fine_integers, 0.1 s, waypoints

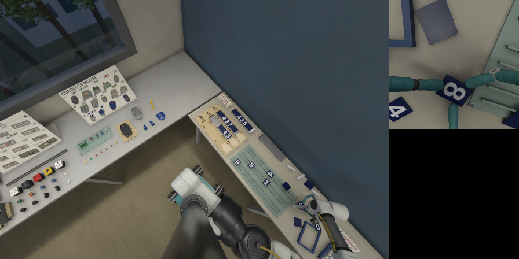R 426 -535 -9, 0 -1 -100, 35 94 -1, 37, tips 0 -23 166, 23 12 167, -23 12 168. Base. Camera 18 27 1144, 26 26 -93, 69 -72 -1
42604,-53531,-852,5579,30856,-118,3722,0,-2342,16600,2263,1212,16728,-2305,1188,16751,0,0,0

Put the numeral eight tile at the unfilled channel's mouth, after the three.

42657,-53519,-522,5583,30919,35,2223,0,-2162,16532,1670,978,16481,-1704,959,16503,1,-31,-1
